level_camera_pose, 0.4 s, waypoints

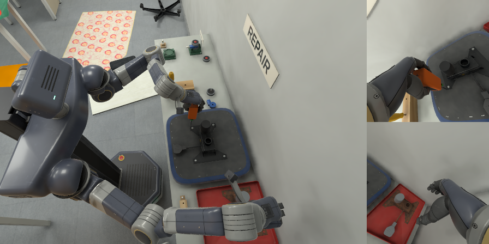R 215 677 63, 0 100 1, 97 0 24, 88, tips 15 -5 124, 20 98 126, 4 98 125, -13 99 122, -28 99 105. L 32 795 509, 0 100 1, -95 1 -30, 33, tips -1 -24 122, 23 -69 125, 7 -75 126, -13 -67 122, -27 -67 109. Base. Camera 1039, -2 87 49, 100 2 0
R554669266500600501597500524088t500500500i500500500m500500500r500500500l500500500 L508699377500600501405501470033t500500500i500500500m500500500r500500500l500500500 B500500500

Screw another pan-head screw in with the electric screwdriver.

R554670266500600501597500524088m500500501l500500501 L508698377500600500407500464020t518464488i498517495m499517495r501503499
